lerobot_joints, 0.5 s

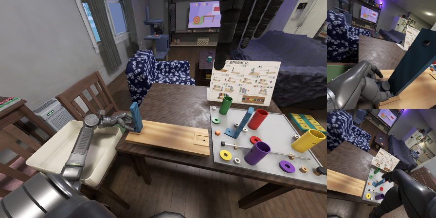R joints 134 4 -65 85 89 -115 82, 364 57 515, 0 0 -100, 100 0 0, 96, tips 15 -12 123, 21 106 124, 4 106 125, -13 107 122, -28 104 102. L joints -1 35 35 90 88 -72 3, 423 441 51, 22 -79 -57, -96 -27 0, 28, tips 17 -15 125, 15 -72 125, 6 -44 74, -10 -40 66, -21 -39 59. Torso joints 234. Base. Head 29 37. Camera 115 44 579, 64 39 -66, 48 -88 -4
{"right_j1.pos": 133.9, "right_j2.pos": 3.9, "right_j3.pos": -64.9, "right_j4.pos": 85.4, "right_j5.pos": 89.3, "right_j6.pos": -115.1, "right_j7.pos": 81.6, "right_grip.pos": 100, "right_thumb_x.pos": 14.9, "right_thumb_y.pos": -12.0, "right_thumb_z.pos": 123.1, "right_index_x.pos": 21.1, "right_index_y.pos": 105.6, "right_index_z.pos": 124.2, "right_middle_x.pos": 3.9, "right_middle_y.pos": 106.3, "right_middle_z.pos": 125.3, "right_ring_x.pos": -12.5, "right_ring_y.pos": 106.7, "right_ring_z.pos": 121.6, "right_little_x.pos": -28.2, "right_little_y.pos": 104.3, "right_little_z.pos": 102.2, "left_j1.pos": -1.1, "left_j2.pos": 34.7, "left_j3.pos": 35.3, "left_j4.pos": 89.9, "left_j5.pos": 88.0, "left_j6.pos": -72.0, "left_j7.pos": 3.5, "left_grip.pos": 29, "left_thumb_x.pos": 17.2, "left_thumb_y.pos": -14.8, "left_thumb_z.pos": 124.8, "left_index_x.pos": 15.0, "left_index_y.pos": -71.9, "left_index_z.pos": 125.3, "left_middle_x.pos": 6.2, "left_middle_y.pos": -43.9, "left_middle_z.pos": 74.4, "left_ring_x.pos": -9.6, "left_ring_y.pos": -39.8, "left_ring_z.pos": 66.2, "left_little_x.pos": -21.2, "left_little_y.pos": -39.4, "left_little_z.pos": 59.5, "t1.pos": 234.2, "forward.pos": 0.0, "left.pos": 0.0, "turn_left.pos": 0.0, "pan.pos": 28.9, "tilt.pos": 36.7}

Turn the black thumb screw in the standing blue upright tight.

{"right_j1.pos": 133.9, "right_j2.pos": 4.1, "right_j3.pos": -64.9, "right_j4.pos": 85.5, "right_j5.pos": 89.3, "right_j6.pos": -115.1, "right_j7.pos": 81.6, "right_grip.pos": 100, "right_thumb_x.pos": 14.9, "right_thumb_y.pos": -12.0, "right_thumb_z.pos": 123.1, "right_index_x.pos": 21.1, "right_index_y.pos": 105.6, "right_index_z.pos": 124.3, "right_middle_x.pos": 3.9, "right_middle_y.pos": 106.3, "right_middle_z.pos": 125.3, "right_ring_x.pos": -12.6, "right_ring_y.pos": 106.7, "right_ring_z.pos": 121.6, "right_little_x.pos": -28.2, "right_little_y.pos": 104.3, "right_little_z.pos": 102.2, "left_j1.pos": -5.7, "left_j2.pos": 33.1, "left_j3.pos": 38.7, "left_j4.pos": 94.4, "left_j5.pos": 88.8, "left_j6.pos": -72.5, "left_j7.pos": 3.9, "left_grip.pos": 21, "left_thumb_x.pos": 14.9, "left_thumb_y.pos": -22.5, "left_thumb_z.pos": 124.2, "left_index_x.pos": 14.6, "left_index_y.pos": -71.5, "left_index_z.pos": 125.2, "left_middle_x.pos": 6.1, "left_middle_y.pos": -43.9, "left_middle_z.pos": 74.6, "left_ring_x.pos": -9.6, "left_ring_y.pos": -39.8, "left_ring_z.pos": 66.3, "left_little_x.pos": -21.1, "left_little_y.pos": -39.5, "left_little_z.pos": 59.5, "t1.pos": 234.2, "forward.pos": 0.1, "left.pos": 0.1, "turn_left.pos": 0.0, "pan.pos": 28.8, "tilt.pos": 36.7}
